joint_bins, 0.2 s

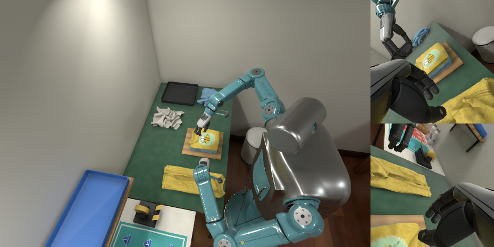R joints 48 87 -52 125 84 -41 -4, 421 -306 168, 5 5 -100, 76 65 7, 24, tips 15 27 124, 21 67 125, 4 66 125. L joints 65 17 -64 102 73 -72 -18, 406 -56 152, -1 -3 -100, 3 100 -3, 24, tips 15 -27 124, 21 -66 125, 4 -66 125. Torso joints 297. Base. Camera 435 434 1195, 7 -62 -78, -100 -5 -5

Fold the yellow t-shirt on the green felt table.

128 128 128 128 128 128 128 66 128 128 128 128 128 128 128 128 128 128 128 128 128 127 129 128 64 128 128 128 128 128 128 128 128 128 128 119 132 111
